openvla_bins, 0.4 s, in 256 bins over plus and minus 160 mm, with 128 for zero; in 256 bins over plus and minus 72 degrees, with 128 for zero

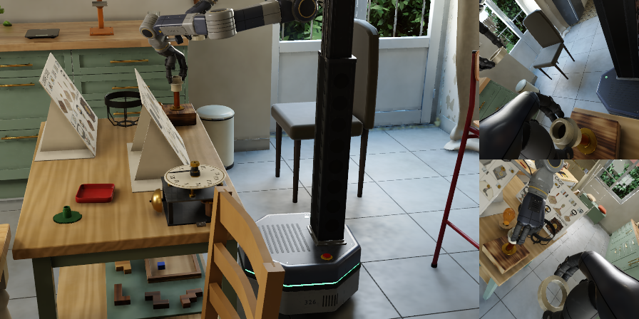R -170 -492 2583, -1 93 37, -89 16 -43, 53, tips 15 10 124, 23 78 125, 6 78 125, -10 43 56, -22 42 50. L -238 -303 2436, -1 94 35, -54 29 -79, 47, tips 14 -16 124, 24 -78 125, 6 -78 125, -10 -41 59, -22 -40 53. Base. Camera 1576, 1 -93 -36

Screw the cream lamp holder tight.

128 128 128 128 128 128 101 128 128 128 128 128 128 128 128 128 128 128 128 128 128 128 127 128 127 128 58 101 124 129 128 128 128 129 128 128 129 128 128 127 131 128 128 131 128 128 128
